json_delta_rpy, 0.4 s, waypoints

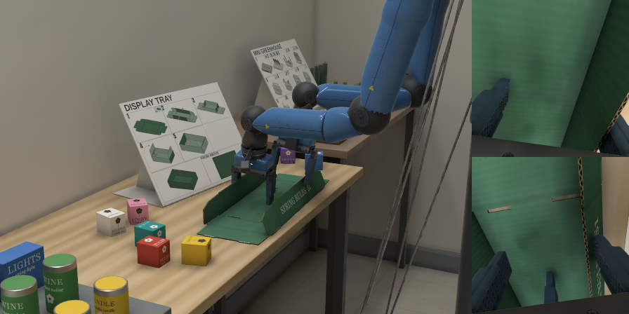R 401 -9 65, 15 10 -98, -98 13 -14, 94. L 484 68 21, 7 -18 -98, 99 -13 9, 90. Base. Camera -61 1821 653, 31 -91 -27, -95 -32 0

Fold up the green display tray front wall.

{"right": {"position": {"x": 16.8, "y": -1.9, "z": -12.8}, "rotation": {"roll": -0.1, "pitch": -0.6, "yaw": -0.1}}, "left": {"position": {"x": -1.1, "y": 0.4, "z": -15.5}, "rotation": {"roll": -0.6, "pitch": -1.9, "yaw": -0.1}, "grip": 0.96}}
